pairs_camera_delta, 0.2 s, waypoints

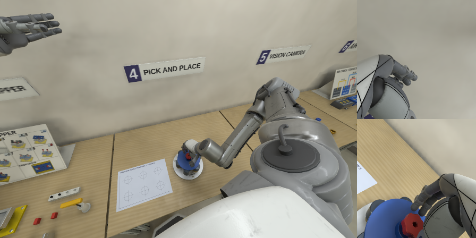R 60 211 695, 1 70 71, -53 -60 60, 47, tips 13 19 134, 25 82 136, 6 82 135, -11 44 71. L -381 -277 341, 90 -37 24, 43 63 -64, 104, tips 9 10 133, 25 -112 135, 7 -113 135, -11 -113 131. Camera 761, 0 -70 -71

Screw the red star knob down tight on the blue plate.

R: position x=+0 y=+0 z=-1 rotation rx=-0.7 ry=-36.0 rz=-35.3 grip=+1 thumb thumb_x=+0 thumb_y=+0 thumb_z=+0 index index_x=+0 index_y=-1 index_z=+0 ring ring_x=+0 ring_y=+0 ring_z=+0 | L: position x=-1 y=+0 z=+0
